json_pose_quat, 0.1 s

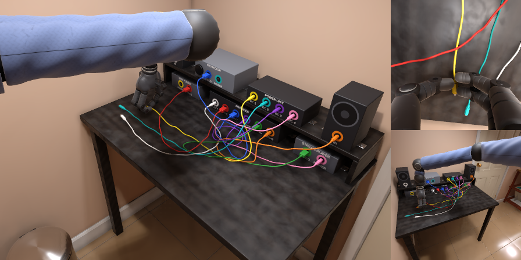R 753 -599 31, 8 10 -99, -69 72 2, 2, tips 0 -15 159, 15 7 160, -15 12 160. Base. Camera -411 -650 775, 80 -10 -60, -12 -99 1
{"arm": {"position": [0.753, -0.599, 0.031], "rotation": [0.054, -0.371, 0.926, 0.034], "gripper": 0.002, "thumb": [0.000, -0.015, 0.159], "index": [0.015, 0.007, 0.160], "middle": [-0.015, 0.012, 0.160]}, "base": [0.000, 0.000, 0.000]}

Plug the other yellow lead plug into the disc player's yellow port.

{"arm": {"position": [0.753, -0.600, 0.031], "gripper": 0.001, "thumb": [0.000, -0.006, 0.154], "index": [0.015, 0.000, 0.156], "middle": [-0.015, 0.004, 0.156]}}
